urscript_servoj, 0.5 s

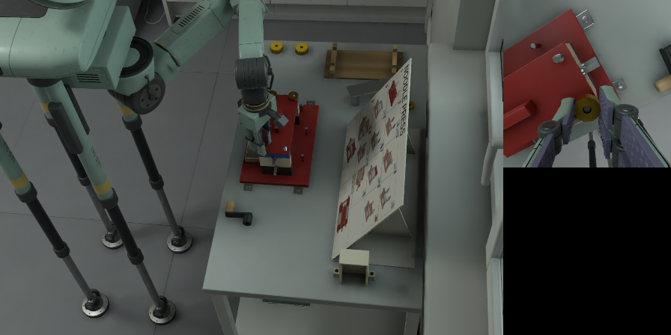R joints -55 101 69 132 67 97 -50, 545 -76 135, 0 0 -100, -50 -87 0, 24. Torso joints 619. Base. Camera 840 -1179 1560, -17 57 -80, 98 15 -11
servoj([-0.9613, 1.7707, 1.2064, 2.2992, 1.1738, 1.7008, -0.8761])
rq_move(204)
set_torso([0.619])
set_base([0.000, 0.000, 0.0000])

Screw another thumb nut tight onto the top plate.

servoj([-0.9603, 1.7680, 1.2068, 2.3015, 1.1784, 1.7024, 0.3082])
rq_move(222)
